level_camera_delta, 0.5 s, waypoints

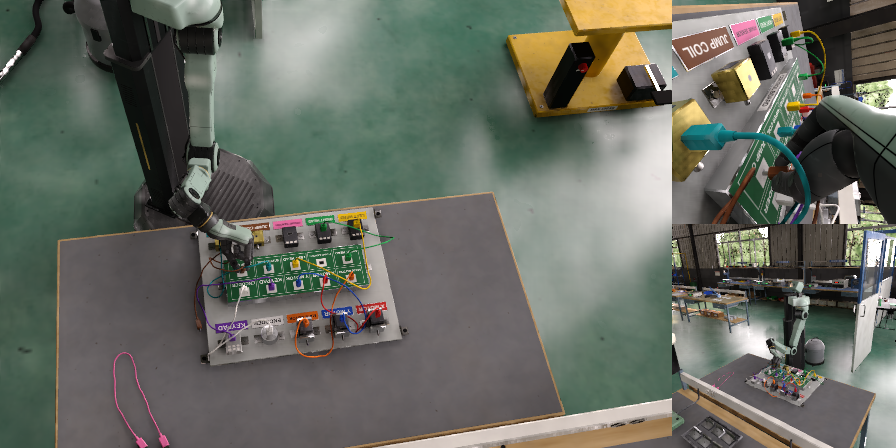R -127 1885 886, 16 78 -61, 98 -7 17, 0, tips 15 43 149, 21 69 152, 8 54 75, -14 52 67. Base. Camera 2754, 7 87 48, 100 -8 0

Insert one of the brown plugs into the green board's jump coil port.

R499496501500500500500t506520494i504478492m500500500r500499501
